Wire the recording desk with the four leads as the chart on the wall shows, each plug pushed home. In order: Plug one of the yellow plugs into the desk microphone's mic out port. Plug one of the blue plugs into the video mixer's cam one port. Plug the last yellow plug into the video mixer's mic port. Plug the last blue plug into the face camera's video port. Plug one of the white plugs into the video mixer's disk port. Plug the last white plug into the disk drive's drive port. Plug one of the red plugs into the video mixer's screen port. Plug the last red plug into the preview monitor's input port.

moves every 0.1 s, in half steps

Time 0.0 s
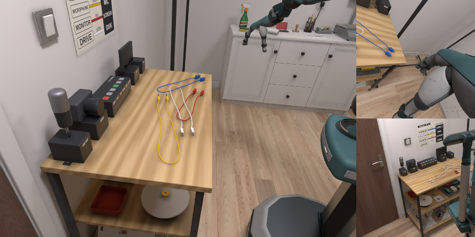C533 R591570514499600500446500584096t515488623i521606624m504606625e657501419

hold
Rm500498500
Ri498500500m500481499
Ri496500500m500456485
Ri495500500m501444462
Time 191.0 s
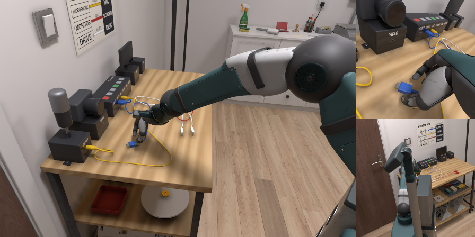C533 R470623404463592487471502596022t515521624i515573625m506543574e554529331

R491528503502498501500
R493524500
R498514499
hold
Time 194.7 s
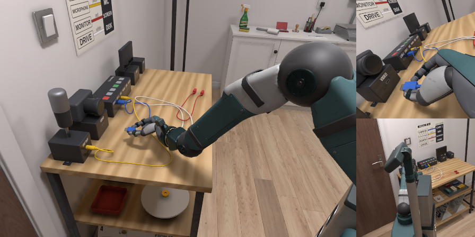C533 R468615407407536511512500599008t516531624i516563625m506544564e553531332

R496472509m500500501
R498486506
hold
R500498500
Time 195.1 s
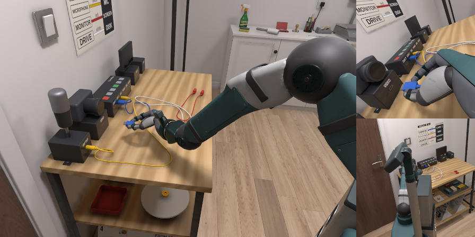C533 R467611408407536511512500599008t516531624i515563625m506544565e554530331

hold
R499500502500500500500
R487508513501498496500
R471516526501498491500
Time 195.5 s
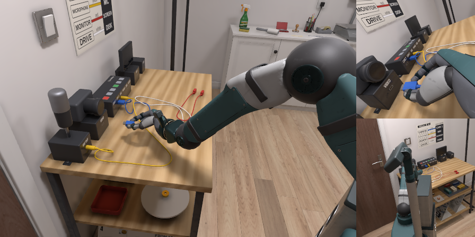C533 R466611409408537511512499599008t516531624i515563625m506544565e554530332

R453522541500496486500
R443528549501494481500t500506499i501494499
R441526542501494484500t500507498i501493498m500501499
R445520528501494491500t500509498i501491498
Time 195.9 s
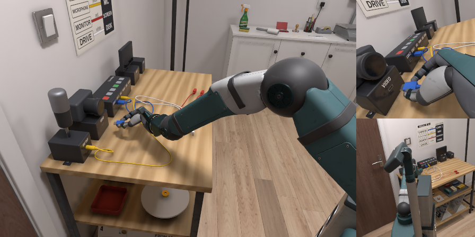C533 R455617418412547508508498600008t516531624i515563625m506544565e548540336

R456514516501496496500t500510497i501490497m500501498
R467510509501496498500t501512497i502489497
R482506505t501510497i502490497
Rt500506499i501494499
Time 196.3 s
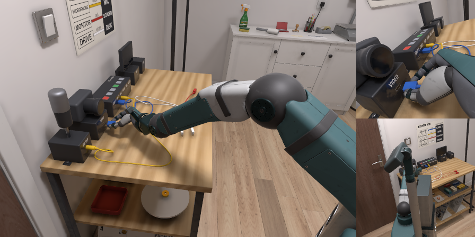C533 R447620420413549506505497600007t516532624i516563625m507545563e545547338

Rt500505499m500500501
hold
R500500500m500499502
hold
R498500499
R496500499
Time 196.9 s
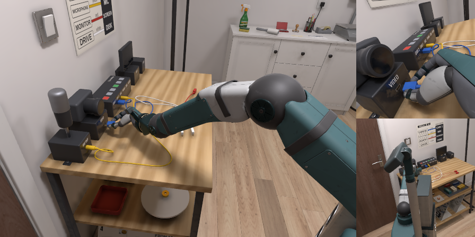C533 R447620420413549506505497600008t515531624i515563626m507544565e545547338

R493500500
R493498500
R496498499
R497498501
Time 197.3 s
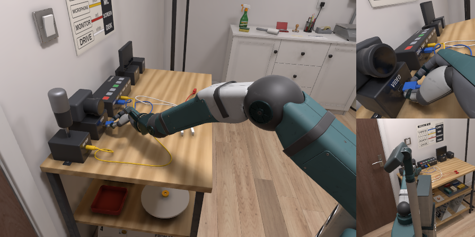C533 R446620420413549505505497600008t515531624i515563626m507544565e544548338

R497500501
R496500499500500500500
R496500499
R494500498
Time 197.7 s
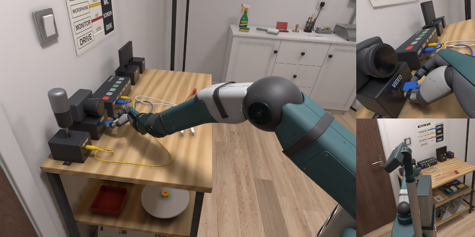C533 R445620420413549505504498600008t515531624i515563626m507544565e544548338

R494500498
Rt501507498i501492498
R497500501500500500500
Rt501509498i501491497m500501499
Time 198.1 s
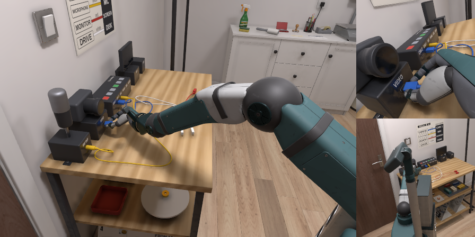C533 R444620420413549505504498600007t515531624i515563626m507544565e543549338

Rt501510498i501490497
Rt502511497i502489497
R500500500t502513497i502488497m500500499
Rt502515495i502486495
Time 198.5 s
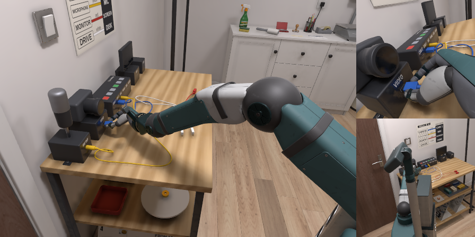C533 R444620420413549505504498600007t515532624i516563626m507545564e543549338

R497500498t503522492i504478491
R493500496500498500500i504478492
R490500493t502517494i503482494
R487500491t502519493i502480492
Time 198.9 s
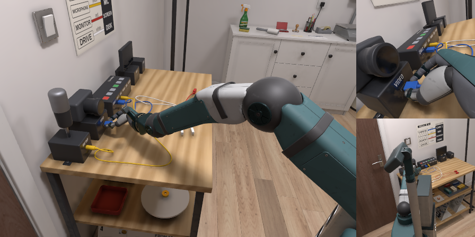C533 R444619420413549505504498600006t515533624i517563626m507545563e543549338

R485500490t503521492i503477491
R485502490500498500500t503522492i504476491
hold
R487502491
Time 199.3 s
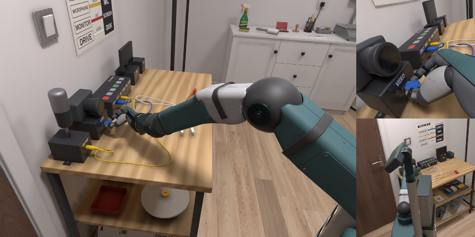C533 R444619419413549504504498600005t514535623i516564626m507545563e543549338

hold
hold
R481502489
R476502489500496500500
R474504488
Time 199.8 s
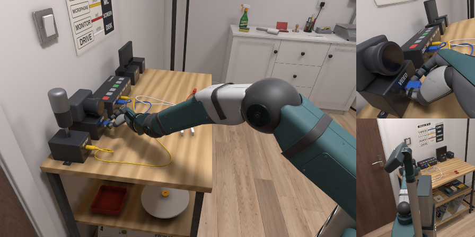C533 R442619419413549504503498600005t513536623i516565626m507545563e543549337

R474504488
hold
hold
R476506489503496499500
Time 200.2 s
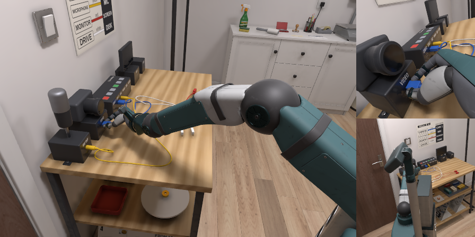C533 R442619419413549503503498600005t513536623i515565626m507545563e542549337

R474508488
hold
hold
R481506489498498499500
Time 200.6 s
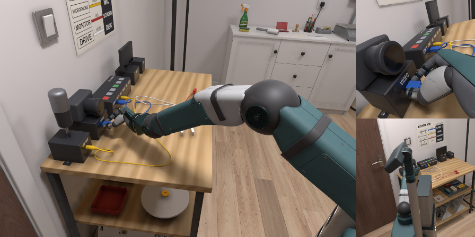C533 R442619419413549504502497600005t513536623i515565626m507545563e542550338

R489506491
R497504491500500500500
R501502491
R508500491
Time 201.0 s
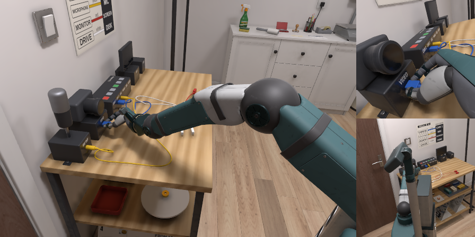C533 R442619418413549504503497600005t515536623i516566626m507545563e543549337

R513500494498502499500
R519498496
R521496497500502500500
R517496497
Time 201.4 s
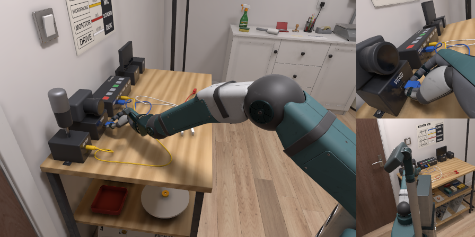C533 R446619418413549505504497600005t515535624i516565626m507545563e544547337

Rt501518493i503477491m500500499
Rt500511497i501484495
Rt500508497i501487496
Rt501509497
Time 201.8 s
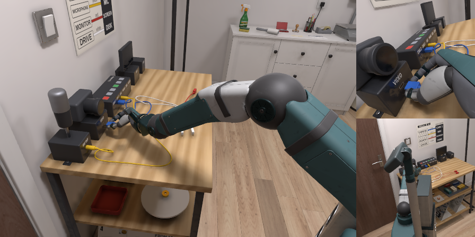C533 R446619418413549505504497600006t514533624i515564626m507545562e544546337

R496502499t501510497
R493502500i501489497
hold
R496500499500500500500
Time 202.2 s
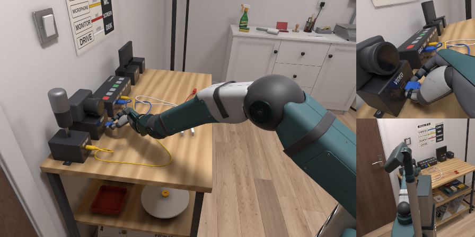C533 R445620418413549505504498600007t513533624i515564626m507545562e544547337

R496500499
hold
R497500501
R496498499
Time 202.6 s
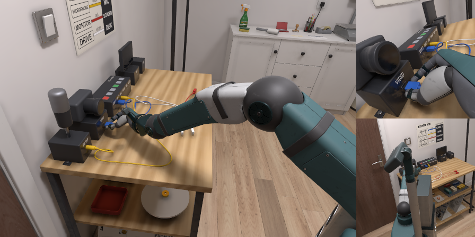C533 R444620418413549504504498600007t513533624i515564626m507545562e543548337

R494498498
R496498499500500500500
R496500499t502512496i502487496
Rt503515495i502485495
